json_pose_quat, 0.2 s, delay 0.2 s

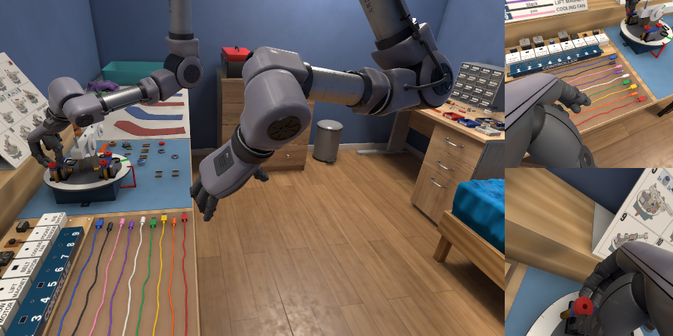R 382 -369 139, -7 2 -100, 65 -75 -6, 16, tips 12 30 124, 22 61 125, 5 60 125, -12 43 56, -28 40 51. L 179 210 268, -53 -26 -81, -77 55 32, 96, tips 15 12 123, 26 -105 124, 5 -106 125, -16 -106 122, -40 -102 103. Base. Camera 493 598 568, -60 -65 -46, -75 66 5
{"right": {"position": [0.382, -0.369, 0.139], "rotation": [0.021, -0.936, -0.349, 0.028], "gripper": 0.016, "thumb": [0.012, 0.030, 0.124], "index": [0.022, 0.061, 0.125], "middle": [0.005, 0.060, 0.125], "ring": [-0.012, 0.043, 0.056], "little": [-0.028, 0.040, 0.051]}, "left": {"position": [0.179, 0.210, 0.268], "rotation": [0.310, 0.473, -0.825, -0.018], "gripper": 0.096, "thumb": [0.015, 0.012, 0.123], "index": [0.026, -0.105, 0.124], "middle": [0.005, -0.106, 0.125], "ring": [-0.016, -0.106, 0.122], "little": [-0.040, -0.102, 0.103]}, "base": [0.000, 0.000, 0.000]}

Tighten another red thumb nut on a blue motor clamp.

{"right": {"position": [0.384, -0.368, 0.139], "rotation": [0.009, -0.993, -0.109, 0.043], "gripper": 0.001, "thumb": [0.022, 0.048, 0.118], "index": [0.021, 0.053, 0.122], "middle": [0.005, 0.054, 0.122], "ring": [-0.012, 0.042, 0.056], "little": [-0.027, 0.040, 0.051]}, "left": {"position": [0.180, 0.211, 0.269]}}
